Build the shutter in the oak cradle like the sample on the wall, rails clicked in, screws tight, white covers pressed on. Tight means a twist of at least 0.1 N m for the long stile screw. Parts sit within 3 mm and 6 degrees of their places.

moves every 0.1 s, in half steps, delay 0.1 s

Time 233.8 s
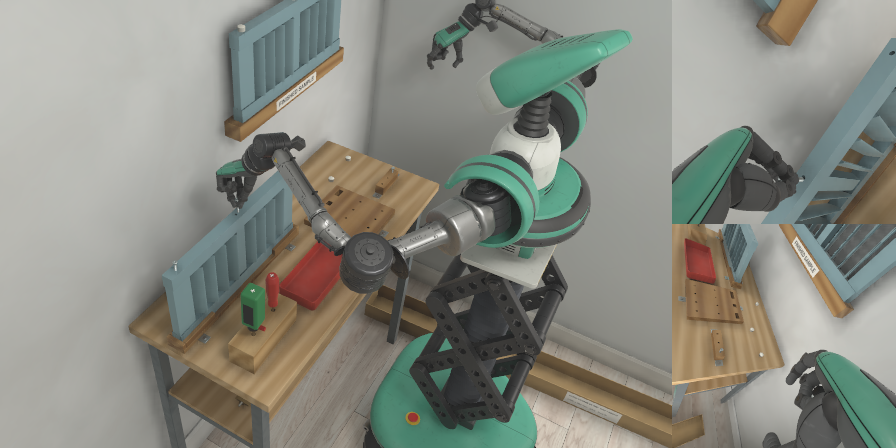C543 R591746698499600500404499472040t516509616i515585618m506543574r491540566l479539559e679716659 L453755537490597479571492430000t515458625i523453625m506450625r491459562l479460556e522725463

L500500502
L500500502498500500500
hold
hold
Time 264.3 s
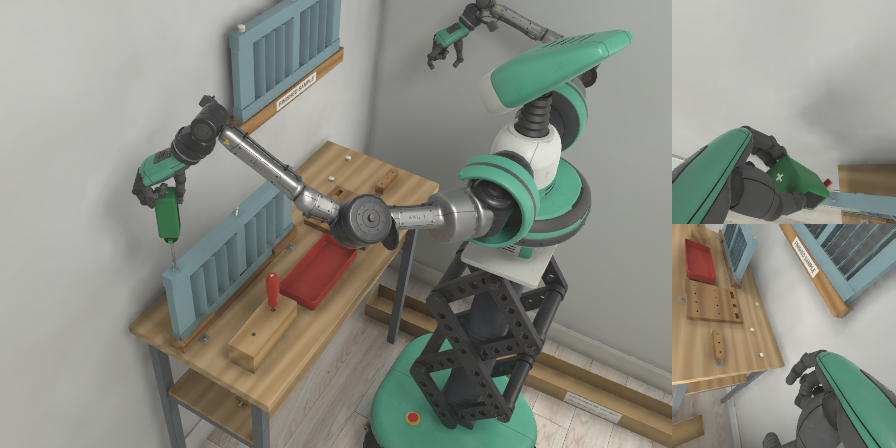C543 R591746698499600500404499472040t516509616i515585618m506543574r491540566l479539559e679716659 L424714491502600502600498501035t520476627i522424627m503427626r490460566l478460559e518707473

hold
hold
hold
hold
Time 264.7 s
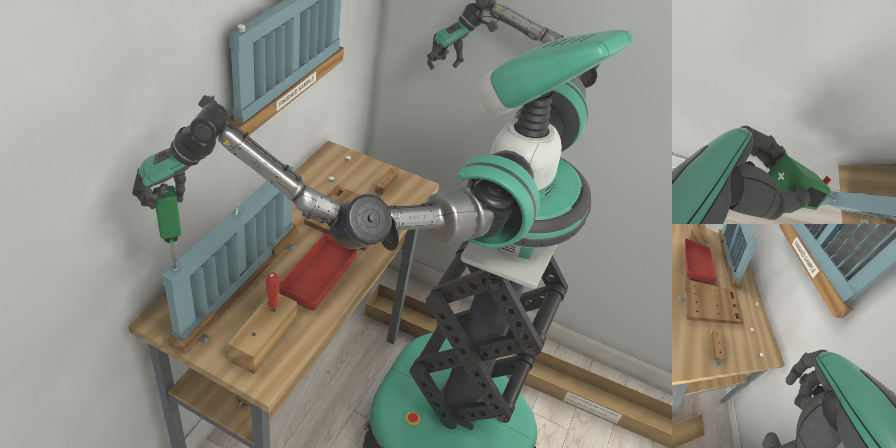C543 R591746697499600500404499472040t516509616i515585618m506543574r491540566l479539559e679716659 L424714490502600502600498501034t526475627i521423627m502429626r490460566l478460559e518707473

Lt490464489m501512496
Lt487465489
Lt484467489i502518497m502510496
Lt481470490
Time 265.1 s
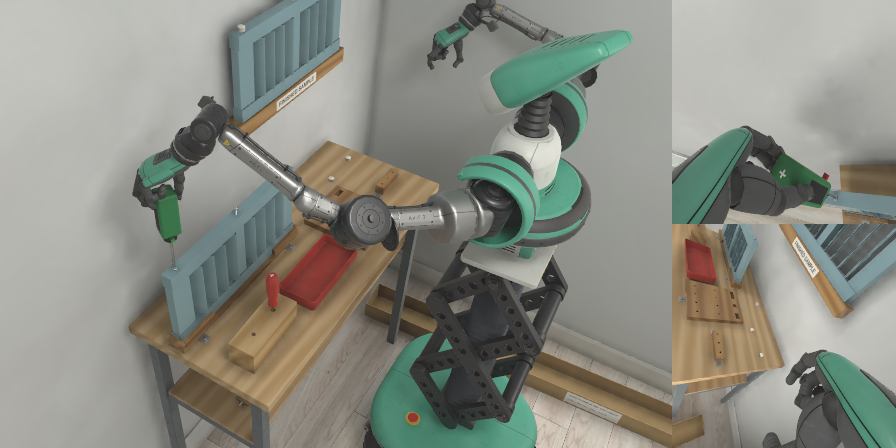C543 R591746697499600500404499472040t516509616i515585618m506543574r491540566l479539559e679716659 L423714490502600502600498503031t533472626i519421627m502431625r490460566l478460559e518707473

L499506504t480471491
L499502502500506498500
L499500502
hold
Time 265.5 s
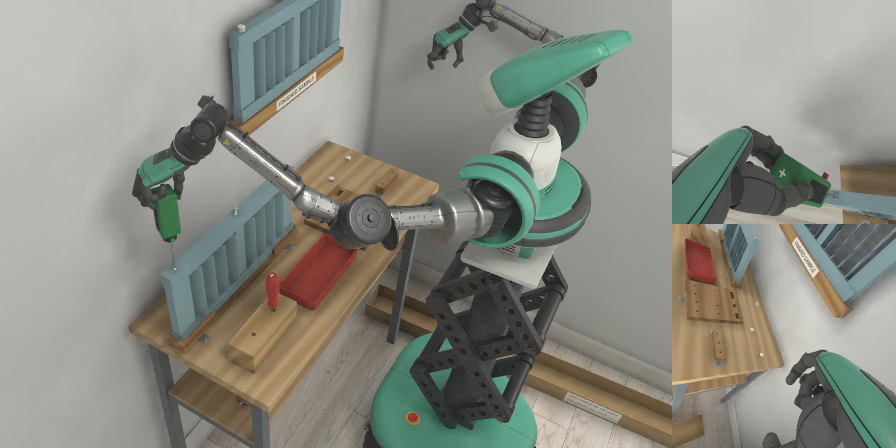C543 R591746697499600500404499472040t516509616i515585618m506543574r491540566l479539559e679716659 L423714490502600502600498503031t533471626i519421627m502430625r490460566l478460559e518707473

L500500502
hold
hold
L500500502500490500500
L500500502500476500500
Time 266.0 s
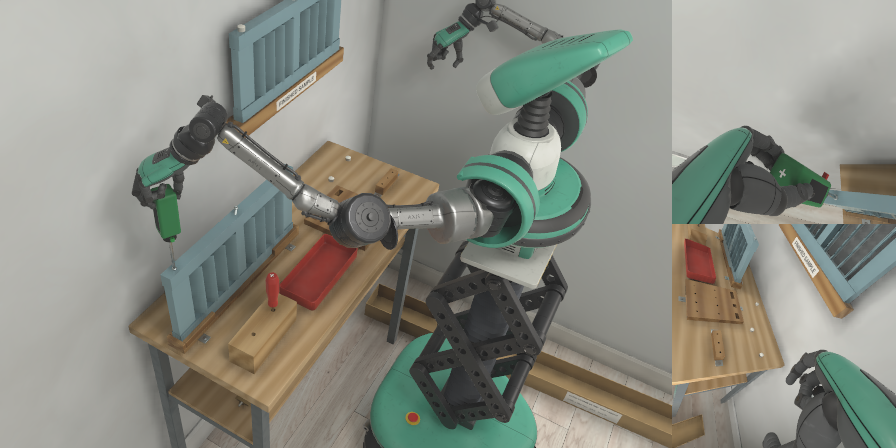C543 R591746697499600500404499472040t516509616i515585618m506543574r491540566l479539559e679716659 L423714490502600501600498502031t533471626i519421627m502430625r490460566l478460559e518707473

L500498502500470500500
L500498500500470500500
L500500498500472500500
L501498496500472500500
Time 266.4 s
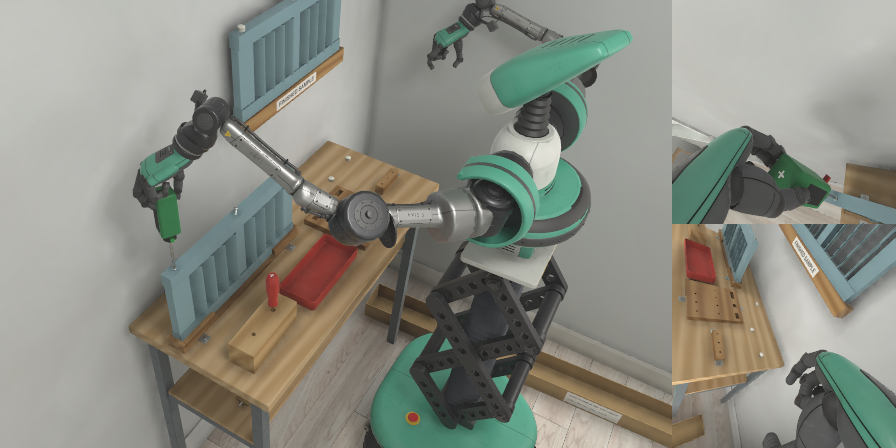C543 R591746698499600500404499472040t516509616i515585618m506543574r491540566l479539559e679716659 L423714491501600501597498523034t526473627i521421627m503427626r490460566l478460559e517707475

L500498498500472500500
L500498500500474500500t492468490
L500496500500480500500t495468490m501516495
L500492500500488500500t498468490i500517497
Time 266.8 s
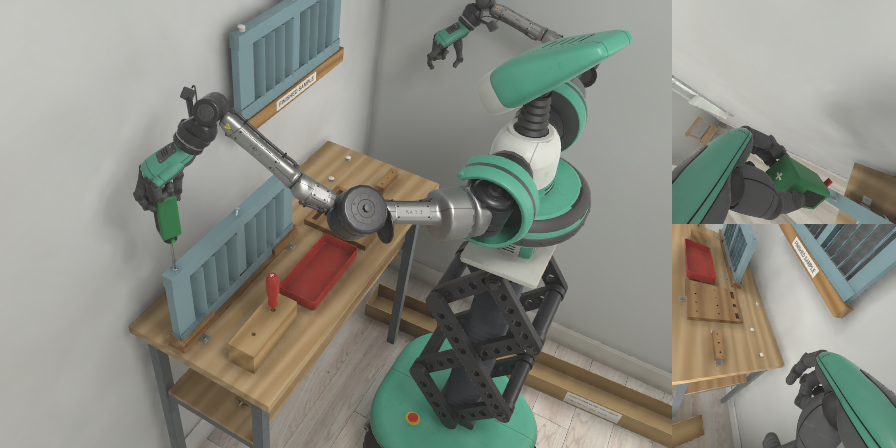C543 R591746697499600500404499472040t516509616i515585618m506543574r491540566l479539559e679716659 L423714491501600502590498543036t518474627i522423627m503425626r490460566l478460559e517706478

L500488500498494500500t500467490
L502484500498496500500t501467490
Lt502467490
hold
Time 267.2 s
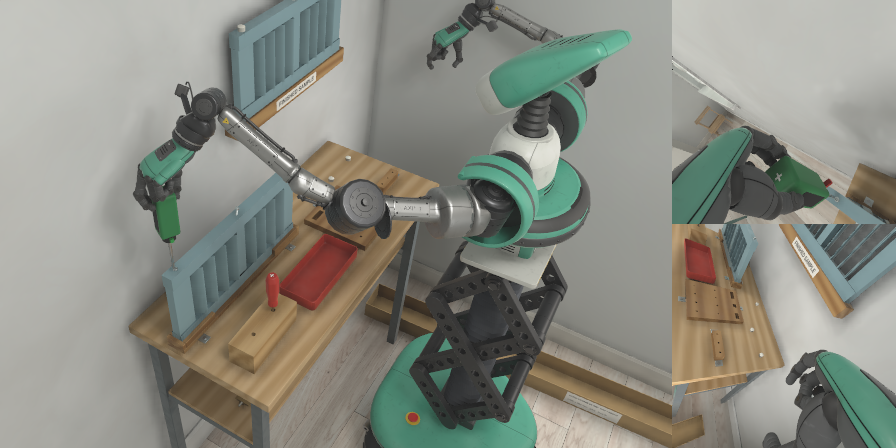C543 R590746697499600500404499472040t516509616i515585618m506543574r491540566l479539559e679716659 L423713490502600502587498549036t517474627i523423627m503424627r490460566l478460559e516704480

hold
hold
L500494500500514502500
L500490500500528500500
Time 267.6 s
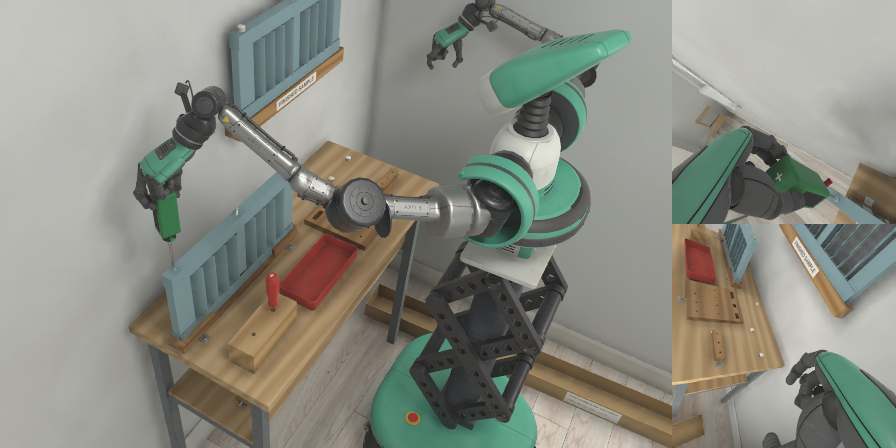C543 R590746697499600500404499472040t516509616i515585618m506543574r491540566l479539559e679716659 L423712491502600501587498548036t518475627i523423627m503425627r490460566l478460559e516704481

L502490500500536500500
L502490500500538500500
L500490500500538500500
L500490502500536500500
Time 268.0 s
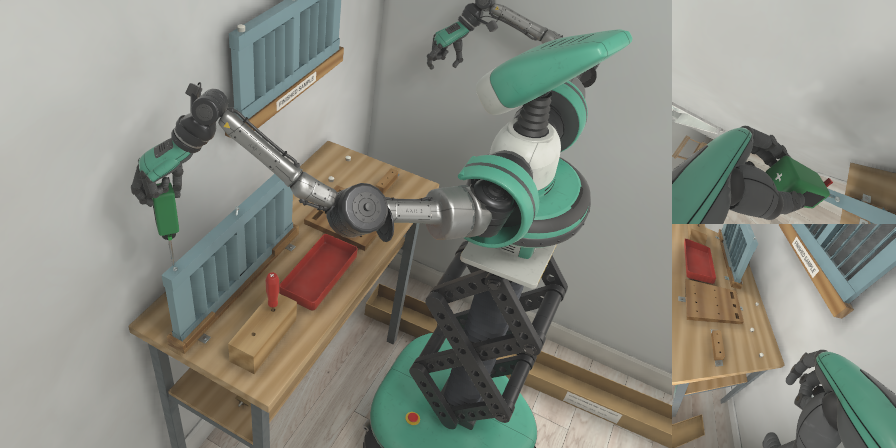C543 R591746697499600500404499472040t516509616i515585618m506543574r491540566l479539559e679716659 L423711491502600501597498524036t518475627i523423627m503425627r490460566l478460559e517705478

L500490502500536500500
L500490502500536500500
L500490502500532500500
L500494502500526500500
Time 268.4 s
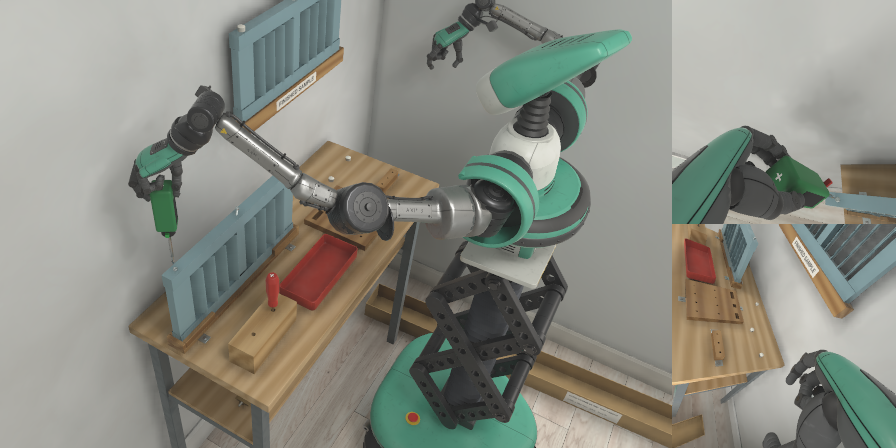C543 R590746697499600500404499472040t516509616i515585618m506543574r491540566l479539559e679716659 L423710491503600500600497499036t518475627i523423627m503425627r490460566l478460559e517703478

L502494500500518500500
L502494500500512500500
hold
L500496502500502500500
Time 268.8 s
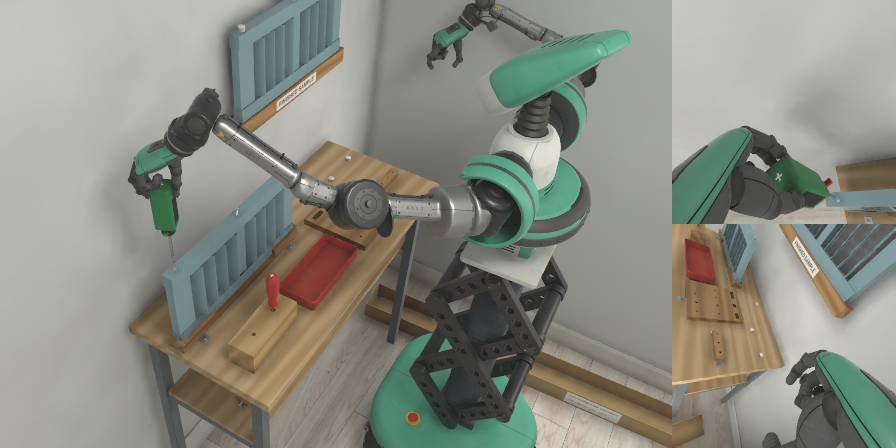C543 R590746697499600500404499472040t516509616i515585618m506543574r491540566l479539559e679716659 L423709491503600500599497486036t518475627i523423627m503425627r490460566l478460559e517702479

hold
hold
L502498500
hold
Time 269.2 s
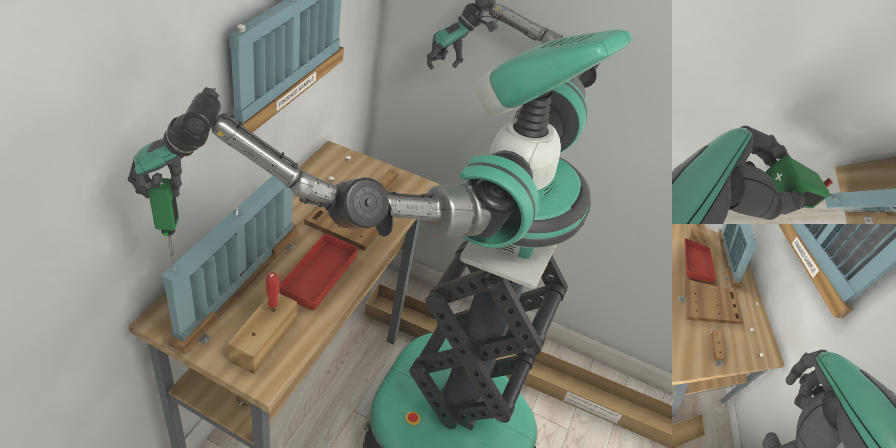C543 R590746698499600500404499472040t516509616i515585618m506543574r491540566l479539559e679716659 L423709491504600500599496486036t518475627i523423627m503425627r490460566l478460559e517701479

hold
L504500499
L504502499
L503504497
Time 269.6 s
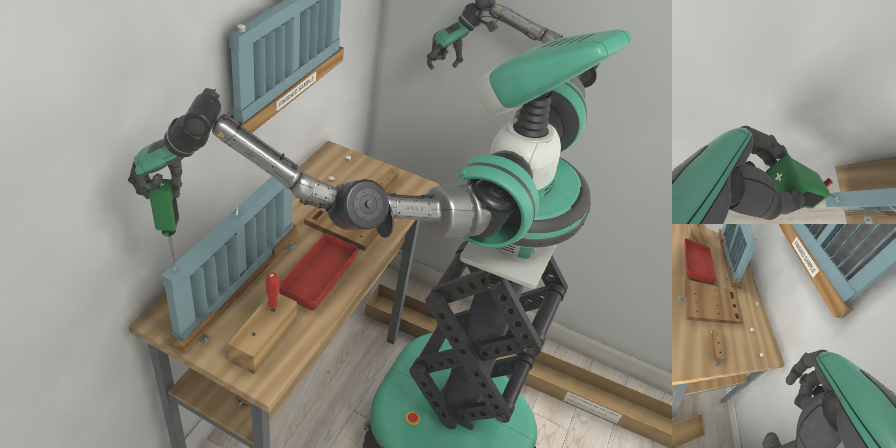C543 R590746698499600500404499472040t516509616i515585618m506543574r491540566l479539559e679716659 L423709491504600500599496486036t518475627i523423627m503425627r490460566l478460559e517702479

L501504498
L502504500e502500491
L502504501
L502504500
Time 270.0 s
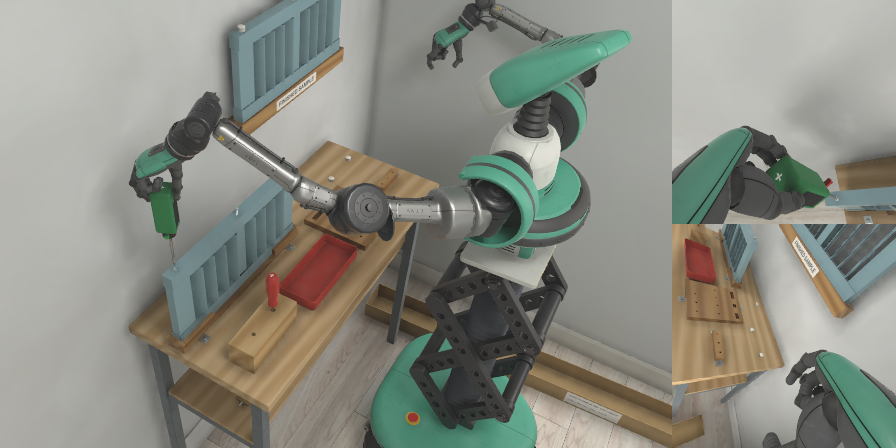C543 R590746697499600500404499472040t516509616i515585618m506543574r491540566l479539559e679716659 L423711491504600500599496486036t518475627i523423627m503425627r490460566l478460559e517703477

L502506500
L502508500
L502508500
L502508500
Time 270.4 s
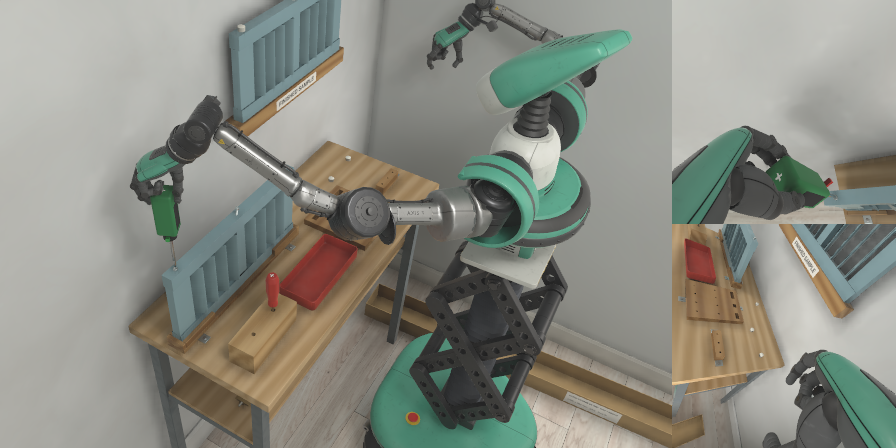C543 R590746697499600500404499472040t516509616i515585618m506543574r491540566l479539559e679716659 L423713491504600500599496486036t518475627i523423627m503425627r490460566l478460559e518705476

L500506500
hold
hold
L500502500
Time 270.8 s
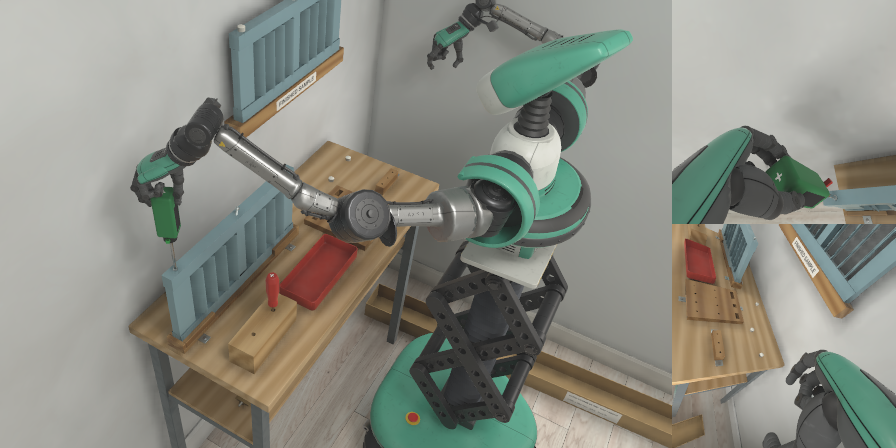C543 R591746698499600500404499472040t516509616i515585618m506543574r491540566l479539559e679716659 L423714491503600500599497486036t518475627i523423627m503425627r490460566l478460559e518706475

hold
hold
hold
L500500500
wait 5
L500498500
L500498500498498500500
L500494500498494500500
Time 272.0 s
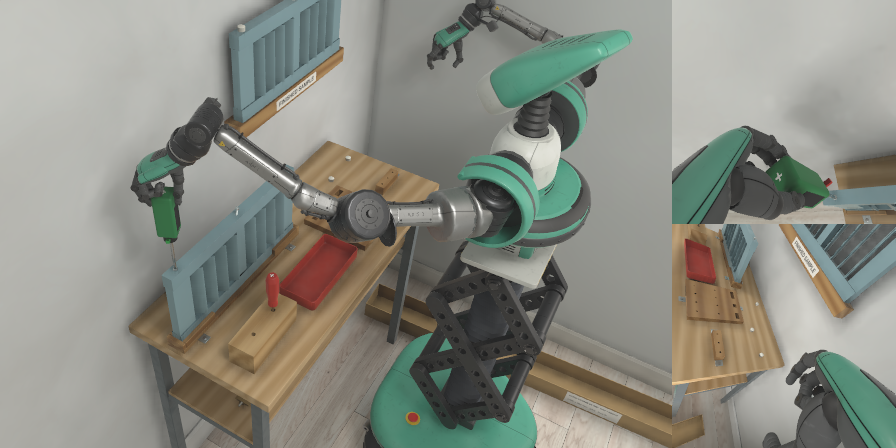C543 R591746698499600500404499472040t516509616i515585618m506543574r491540566l479539559e679716659 L423714491504600500599496486036t518475627i523423627m503425627r490460566l478460559e518706475

L500492500500492500500
L500488500500494500500
L502484500500496500500
hold
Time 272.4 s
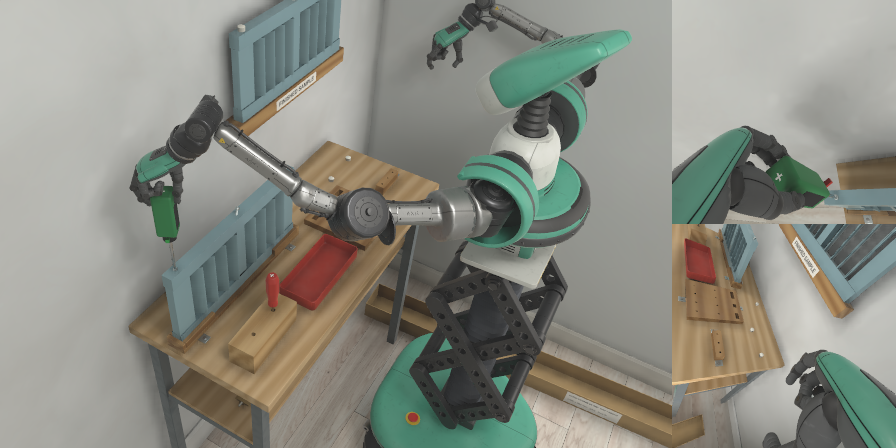C543 R590746697499600500404499472040t516509616i515585618m506543574r491540566l479539559e679716659 L423713491504600499599496491036t518475627i523423627m503425627r490460566l478460559e518705476

L502492501500498500500
hold
hold
L505484505500504500500
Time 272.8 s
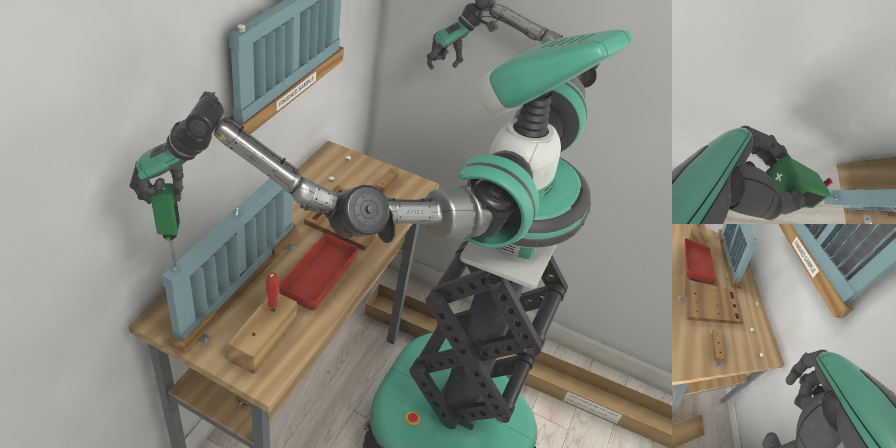C543 R590746697499600500404499472040t516509616i515585618m506543574r491540566l479539559e679716659 L423712491504600499600496492036t518475627i523423627m503425627r490460566l478460559e517704476

L511468514500510500500
L523454538500520502500
L537448561500528502500
L547452579500532500500
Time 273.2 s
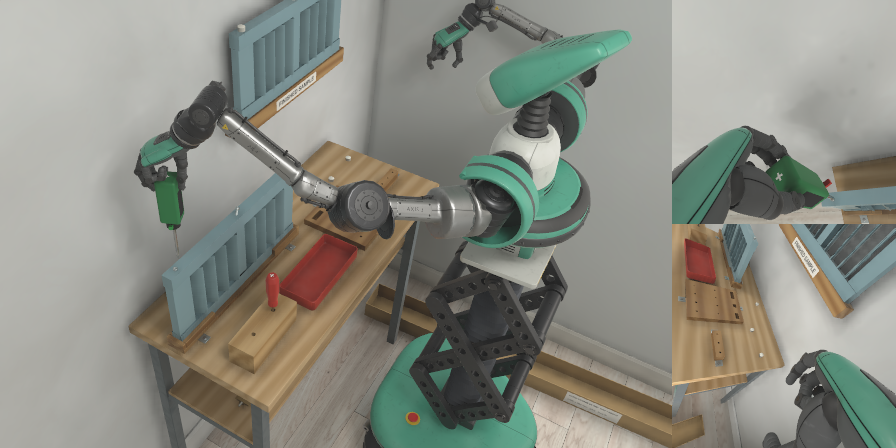C543 R590746697499600500404499472040t516509616i515585618m506543574r491540566l479539559e679716659 L426706496503600499598497482036t518475627i523423627m503425627r490460566l478460559e517702478

L549460585500536500500
L549474587502538500500
L549488587502538500500e497506503
L552502589500536498500e498512500
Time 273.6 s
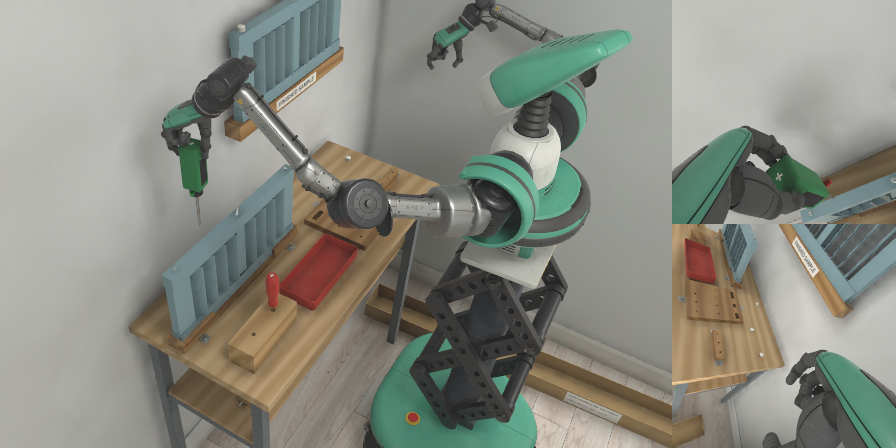C543 R591746698499600500404499472040t516509616i515585618m506543574r491540566l479539559e679716659 L436699514503600499590497457036t518475627i523423627m503425627r490460566l478460559e517702480

L552514589500536498500
L549524587502534500500
L545530580502530500500
L532528556502522500500
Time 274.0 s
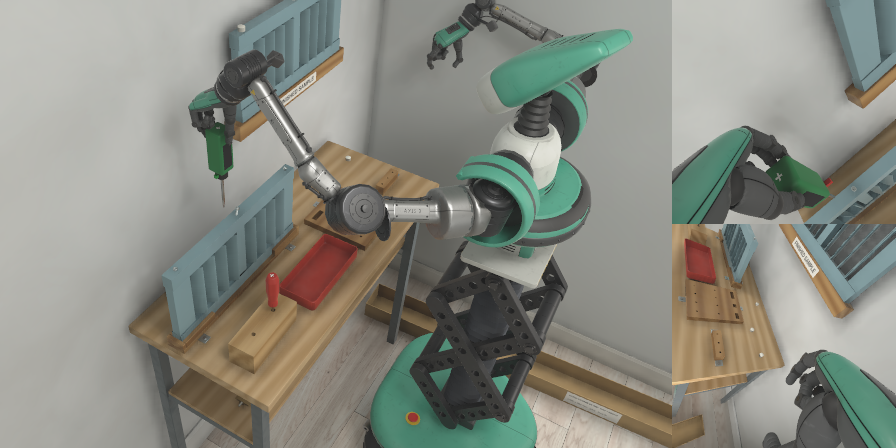C543 R591746698499600500404499472040t516509616i515585618m506543574r491540566l479539559e679715659 L447703532503600498577496436036t518475627i523423627m503425627r490460566l478460559e516706480

L518522533501514498500
L507512511
L503506503502504500500
L502504500
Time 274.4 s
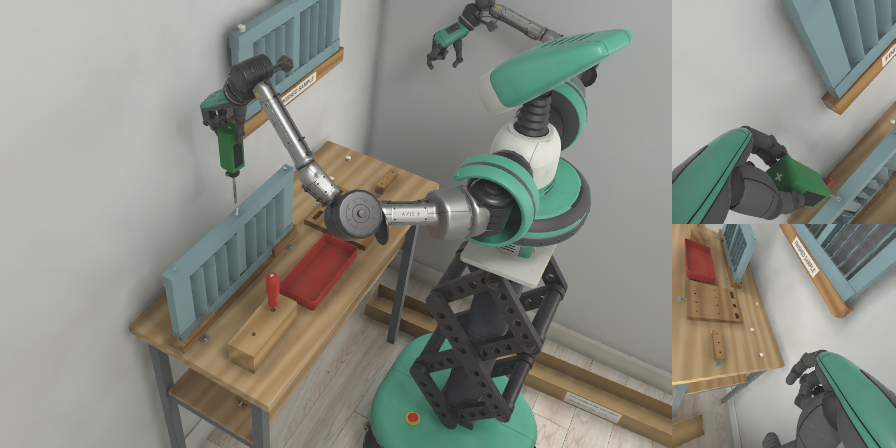C543 R590746698499600500404499472040t516509616i515585618m506543574r491540566l479539559e679715659 L450707538503600498571496430036t518475627i523423627m503425627r490460566l478460559e515710480

hold
hold
hold
L504500499
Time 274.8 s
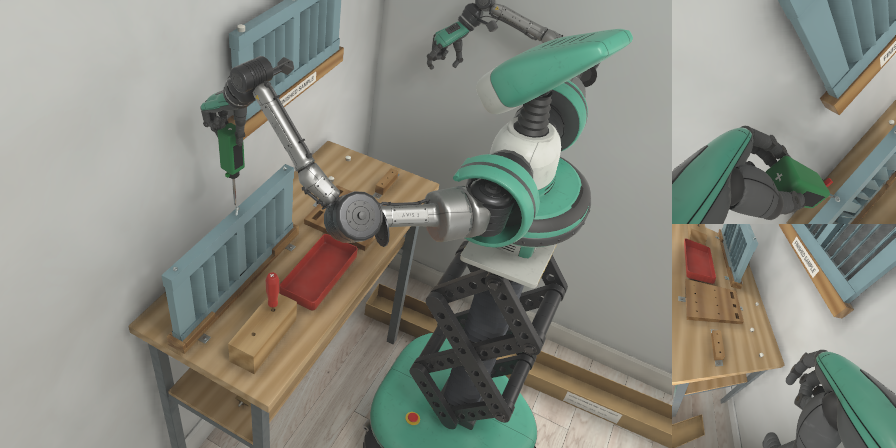C543 R590746698499600500404499472040t516509616i515585618m506543574r491540566l479539559e679715659 L450708538503600498570496429036t518475627i523423627m503425627r490460566l478460559e515710479

L506504499498500500500
L506506499
L504504499
L502504500
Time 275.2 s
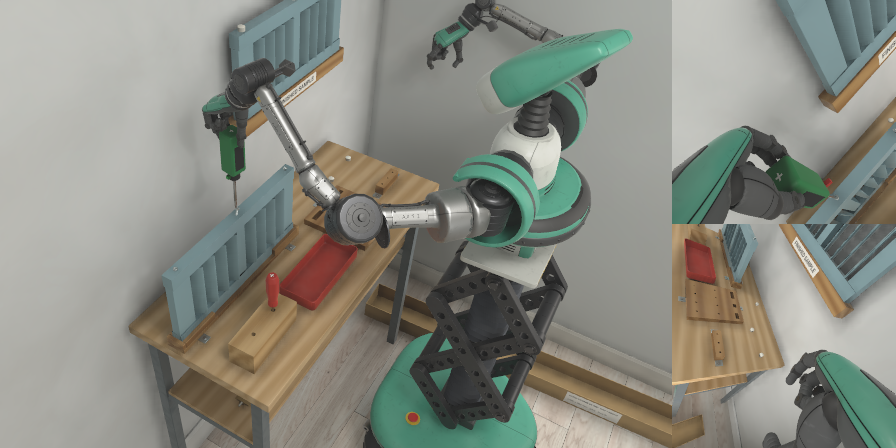C543 R591746698499600500404499472040t516509616i515585618m506543574r491540566l479539559e679715659 L451709538503600497570496429036t518475627i523423627m503425627r490460566l478460559e516711479

L500506500
L498506499
L496506499
L492506502
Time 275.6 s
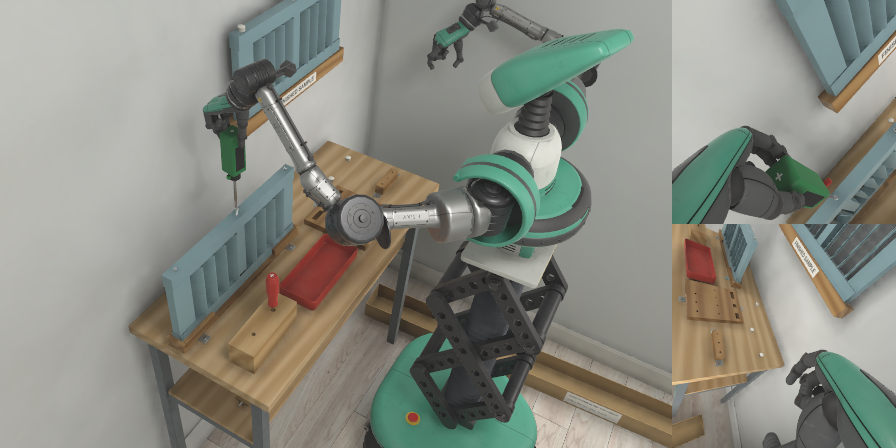C543 R591746698499600500404499472040t516509616i515585618m506543574r491540566l479539559e679715659 L451709538503600498570496429036t519475627i523423627m503425626r490460566l478460559e516711478

L489504505
hold
L496500499
L497502495
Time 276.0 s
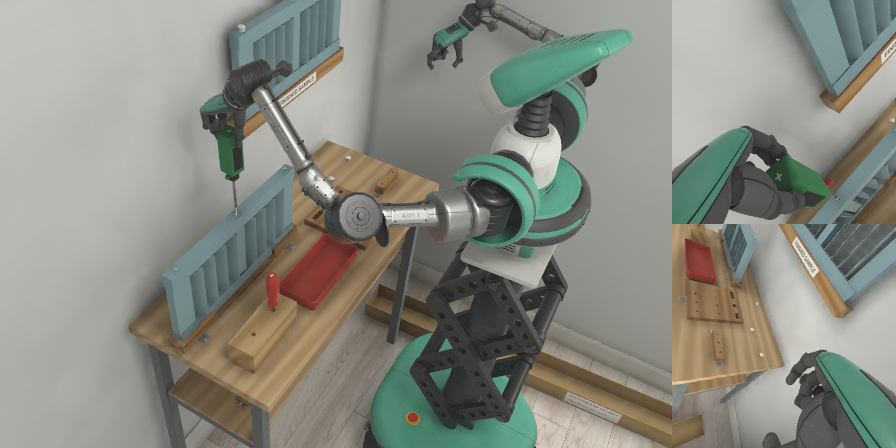C543 R591746698499600500404499472040t516509616i515585618m506543574r491540566l479539559e679715659 L450710538503600497571496429036t519475627i523423627m503425626r490460566l478460559e515711480

L498502492
L500500492
L503500493
L505502495
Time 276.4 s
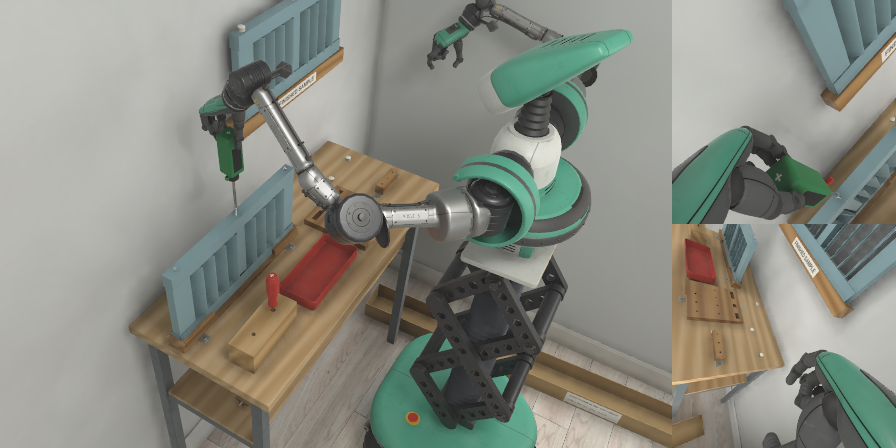C543 R591746697499600500404499472040t516509616i515585618m506543574r491540566l479539559e679715659 L449710537503600497570496429036t519475627i523423627m503425626r490460566l478460559e515711479

L506500499
L503500503
L502498508
L499494506
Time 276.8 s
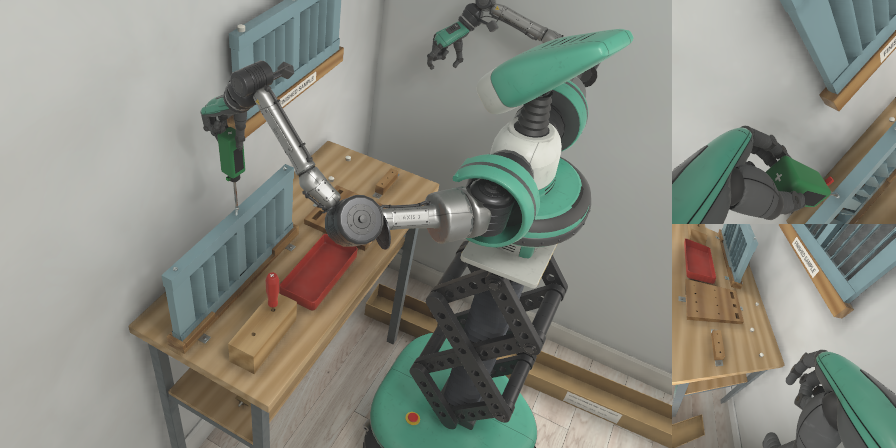C543 R591746697499600500404499472040t516509616i515585618m506543574r491540566l479539559e679715659 L450710537503600498571496429036t519475627i523423627m503425626r490460566l478460559e516712478

L499490502
hold
hold
hold
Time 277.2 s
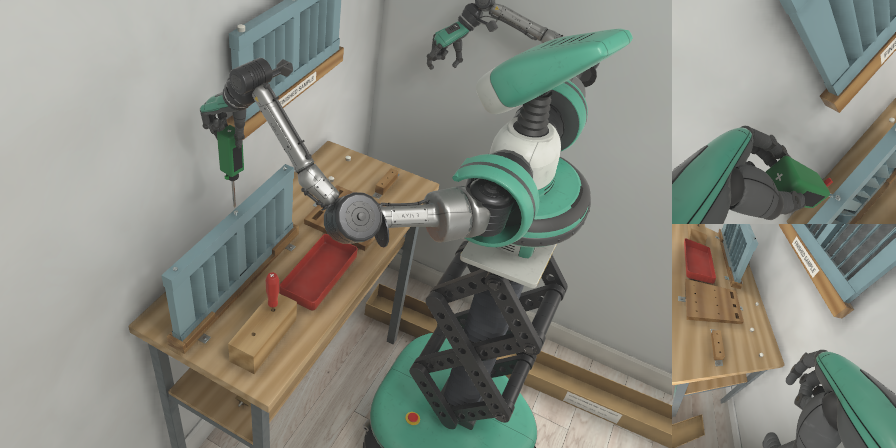C543 R590746698499600500404499472040t516509616i515585618m506543574r491540566l479539559e679715659 L450709537503600497570496429036t519475627i523423627m503425626r490460566l478460559e515711479

hold
L502500500
L502506501
L502508501
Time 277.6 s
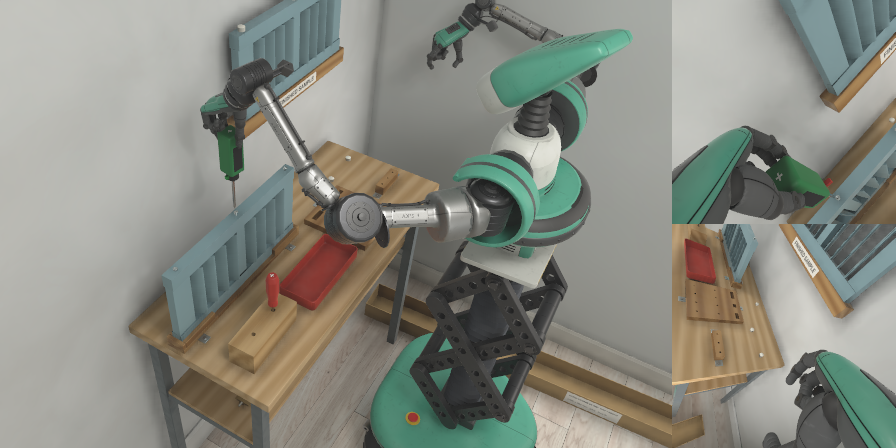C543 R591746698499600500404499472040t516509616i515585618m506543574r491540566l479539559e679715659 L450709537503600497570496429036t519475627i523423627m503425626r490460566l478460559e515711479

L502508500
L502506500
L502506500
L502504500
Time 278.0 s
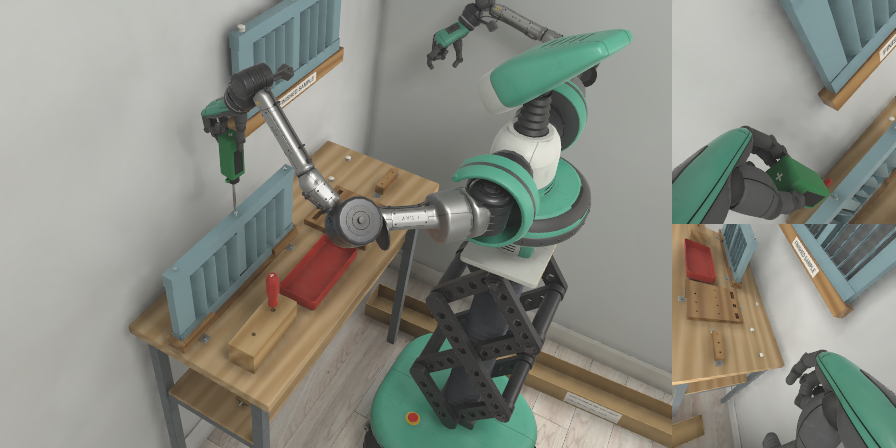C543 R590746697499600500404499472040t516509616i515585618m506543574r491540566l479539559e679715659 L450712538503600497570496429036t519475627i523423627m503425626r490460566l478460559e516712478

L500506500
L500508500
L502510500
L502510500
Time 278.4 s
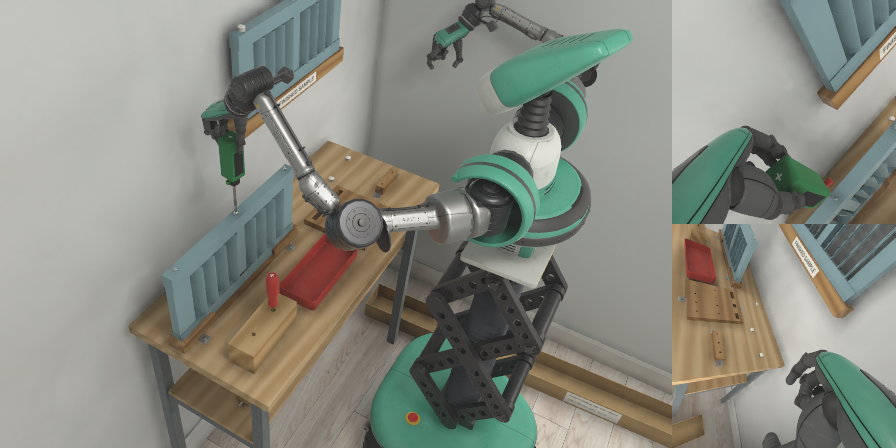C543 R591746698499600500404499472040t516509616i515585618m506543574r491540566l479539559e679715659 L450713538503600498570496429036t519475627i523423627m503425626r490460566l478460559e516713477

L500514500
hold
hold
hold
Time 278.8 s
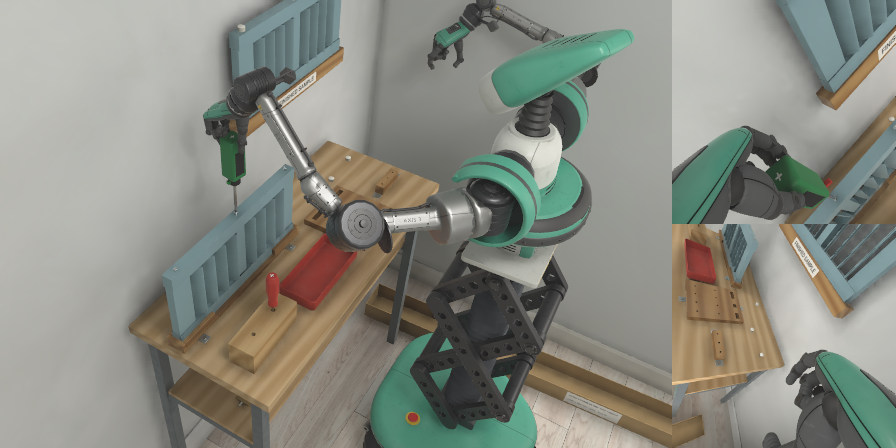C543 R591746698499600500404499472040t516509616i515585618m506543574r491540566l479539559e679715659 L451713538502600498570497429036t519475627i523423627m503425626r490460566l478460559e516714477

hold
hold
L498512499500500498500
hold
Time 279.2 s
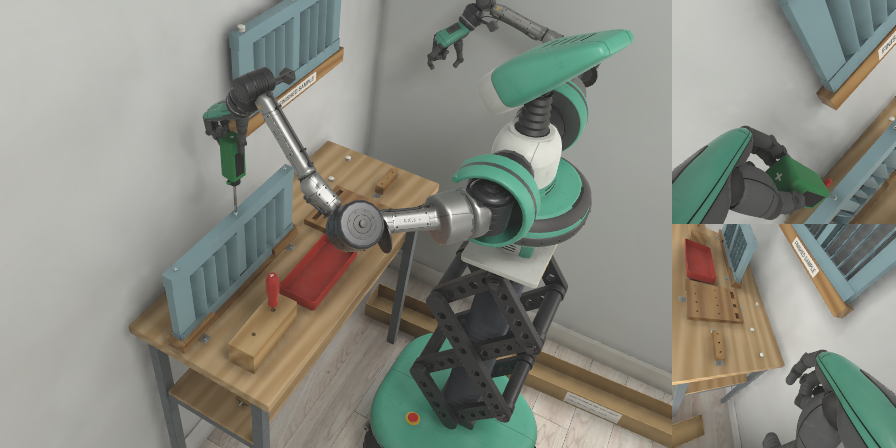C543 R591746698499600500404499472040t516509616i515585618m506543574r491540566l479539559e679715659 L451713538503600498570497429036t519475627i523423627m503425626r490460566l478460559e516714477

L496512499
hold
hold
L498512499
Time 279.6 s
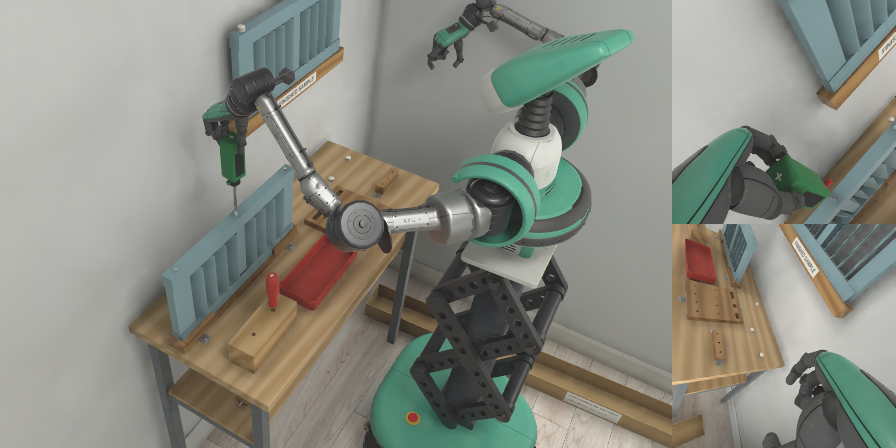C543 R591746698499600500404499472040t516509616i515585618m506543574r491540566l479539559e679715659 L451713538503600498570497429036t519475627i523423627m503425626r490460566l478460559e516714477

hold
L498512499
hold
hold
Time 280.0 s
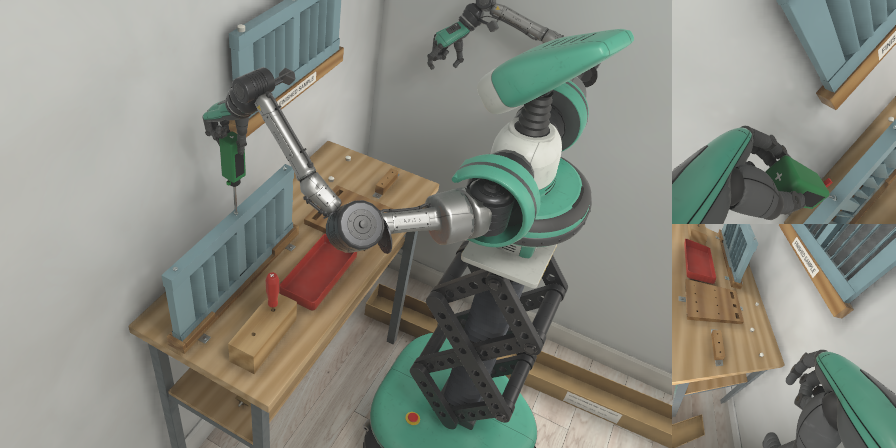C543 R591746698499600500404499472040t516509616i515585618m506543574r491540566l479539559e679715659 L451714538503600498570497429036t519475627i523423627m503425626r490460566l478460559e516714477

hold
L498512499
hold
hold
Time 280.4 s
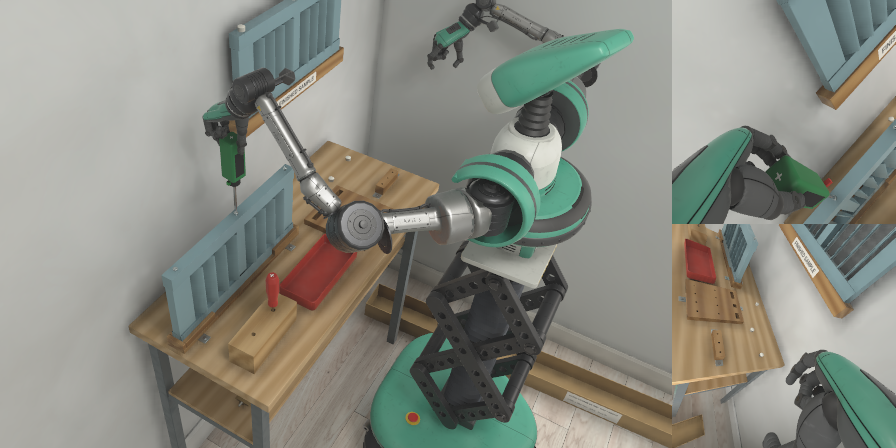C543 R591746698499600500404499472040t516509616i515585618m506543574r491540566l479539559e679715659 L451714538503600498570497429036t519475627i523423627m503425626r490460566l478460559e516714477

L496512501
hold
hold
L498512499
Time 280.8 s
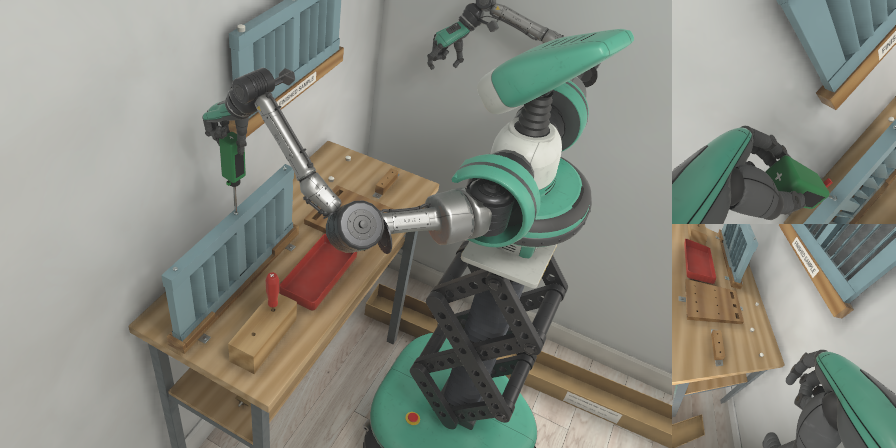C543 R591746698499600500404499472040t516509616i515585618m506543574r491540566l479539559e679715659 L451714538503600498570497429036t519475627i523423627m503425626r490460566l478460559e516714477

hold
L498514499
hold
hold
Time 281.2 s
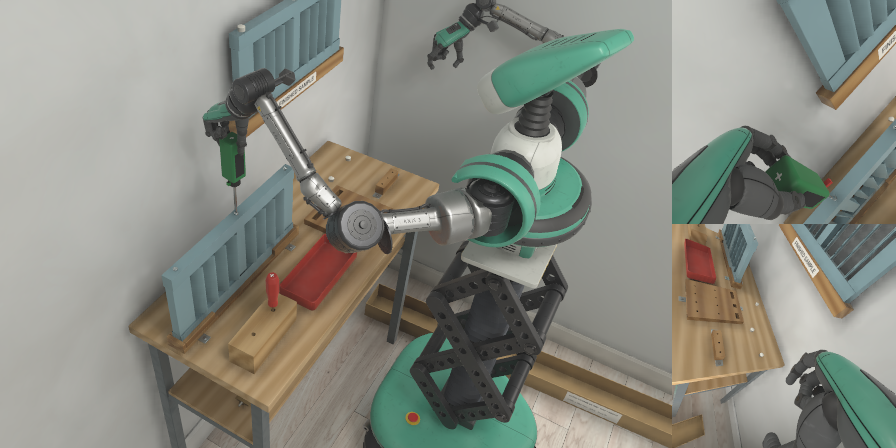C543 R591746698499600500404499472040t516509616i515585618m506543574r491540566l479539559e679715659 L451714538503600498570497429036t519475627i523423627m503425626r490460566l478460559e516714477

hold
hold
hold
hold
